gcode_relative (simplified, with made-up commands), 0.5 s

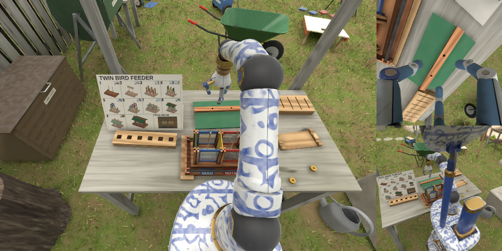R 647 1 982, 5 1 -100, 100 4 5, 74, tips 0 -45 147, 39 22 147, -39 22 147. Base. Head 0 54. Camera 13 151 1593, 59 0 -81, 0 -100 0

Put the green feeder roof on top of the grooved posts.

G91 G1 X36.1 Y-38.3 Z-79.7 A-0.5 B2.9 C0.0 S74.1
